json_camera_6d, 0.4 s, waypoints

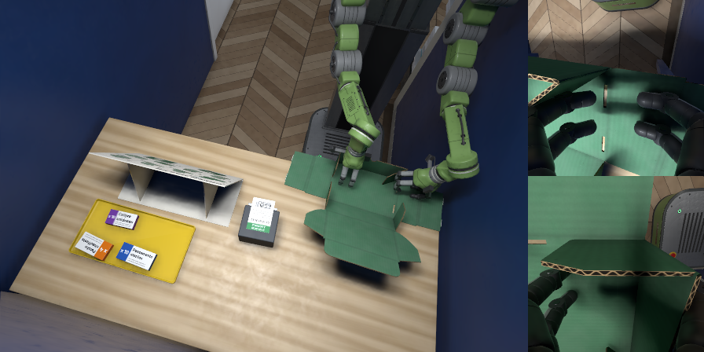R 319 -22 1219, 4 44 90, 27 -87 41, 99, tips 19 -58 145, 18 57 146, -18 56 146, -18 -58 147. L 517 49 1188, -31 34 89, 91 36 18, 41, tips 19 29 131, 18 -28 131, -18 -29 131, -18 29 131. Base. Camera 1101, 2 -43 -90
{"right": {"position": [0.319, -0.022, 1.219], "rotation": [-0.961, -0.228, 0.154, 0.272, -0.868, 0.415], "gripper": 0.099, "thumb": [0.019, -0.058, 0.145], "index": [0.018, 0.057, 0.146], "middle": [-0.018, 0.056, 0.146], "ring": [-0.018, -0.058, 0.147]}, "left": {"position": [0.517, 0.049, 1.188], "rotation": [0.260, -0.868, 0.422, 0.914, 0.363, 0.183], "gripper": 0.041, "thumb": [0.019, 0.029, 0.131], "index": [0.018, -0.028, 0.131], "middle": [-0.018, -0.029, 0.131], "ring": [-0.018, 0.029, 0.131]}, "base": [0.000, 0.000, 0.000]}

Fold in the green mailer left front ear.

{"right": {"position": [0.319, -0.021, 1.234], "rotation": [-0.962, -0.219, 0.164, 0.265, -0.896, 0.357], "gripper": 0.097, "thumb": [0.018, -0.058, 0.147], "index": [0.018, 0.056, 0.146], "middle": [-0.018, 0.056, 0.146], "ring": [-0.018, -0.056, 0.147]}, "left": {"position": [0.490, 0.018, 1.204], "rotation": [0.261, -0.869, 0.421, 0.901, 0.376, 0.217], "gripper": 0.042, "thumb": [0.019, 0.029, 0.130], "index": [0.018, -0.030, 0.131], "middle": [-0.018, -0.029, 0.131], "ring": [-0.018, 0.029, 0.131]}, "base": [0.000, 0.000, 0.000]}
